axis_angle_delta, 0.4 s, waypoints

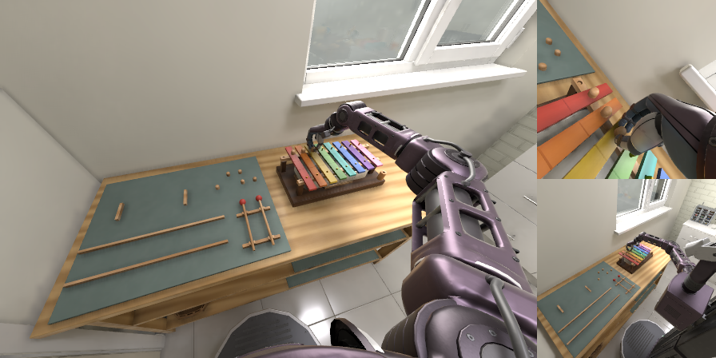R 630 -313 129, 0 0 -100, 95 31 0, 11, tips 13 27 104, 19 51 105, 6 50 105, -8 34 51, -18 33 46. Base. Head -13 47. Camera 129 -21 552, 66 -15 -73, -22 -97 0

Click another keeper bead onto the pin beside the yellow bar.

position: 0.0 0.0 1.2; rotation: -0.22 -0.57 0.79 0.6; gripper: 0.3; thumb: 0.0 0.5 -0.1; index: 0.0 -0.2 -0.1; middle: 0.0 -0.3 -0.1; ring: 0.0 0.0 -0.1; little: 0.0 0.0 -0.1
base: 0.0 0.0 0.0
head: 0.1 0.0
